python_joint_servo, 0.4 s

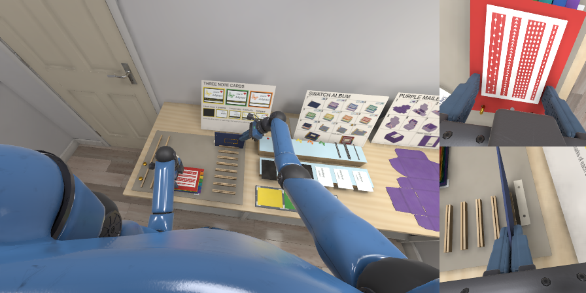R joints -7 40 46 40 -85 90, 641 -2 110, -5 64 -77, 100 7 0, 6. L joints 14 -8 112 0 -104 -100, 376 291 51, 1 0 -100, -100 -7 -1, 94. Torso joints 730. Base. Head 11 57. Camera 98 14 843, 53 11 -84, 20 -98 0
right.servo_j([-0.122, 0.699, 0.800, 0.701, -1.484, 1.568])
right.gripper.move(0.006)
left.servo_j([0.250, -0.138, 1.962, 0.001, -1.816, -1.753])
left.gripper.move(0.094)
torso.move(0.730)
base.move(0.000, 0.000, 0.000)
head.move(0.199, 0.999)

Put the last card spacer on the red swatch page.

right.servo_j([-0.114, 0.681, 0.910, 0.697, -1.552, 1.612])
right.gripper.move(0.000)
left.servo_j([0.195, -0.073, 1.952, 0.001, -1.875, -1.698])
left.gripper.move(0.054)
head.move(0.198, 0.999)
